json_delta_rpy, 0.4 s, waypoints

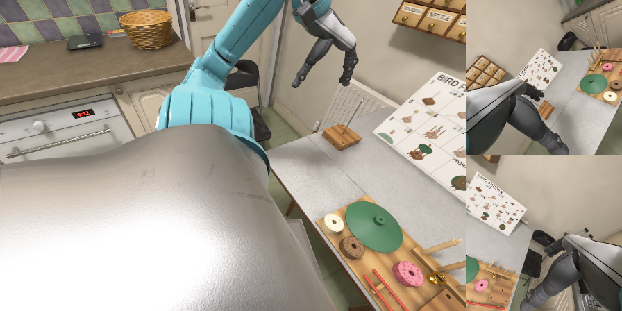R 533 41 1239, 0 0 -100, 100 0 0, 96, tips 15 -12 123, 21 106 124, 4 106 125. L 327 463 1136, 0 0 -100, -100 0 0, 96, tips 15 12 123, 21 -106 124, 4 -106 125. Base. Head 83 49. Camera 78 77 1356, 8 65 -76, 99 -12 0

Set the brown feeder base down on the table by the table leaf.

{"right": {"position": {"x": 0.2, "y": 0.3, "z": 0.2}}, "left": {"position": {"x": -0.3, "y": 0.2, "z": 0.0}, "rotation": {"roll": 0.0, "pitch": -0.1, "yaw": 0.0}}, "base": {"forward": 6.9, "left": 34.0, "turn_left": 2.6}, "head": {"pan": -0.3, "tilt": 0.0}}
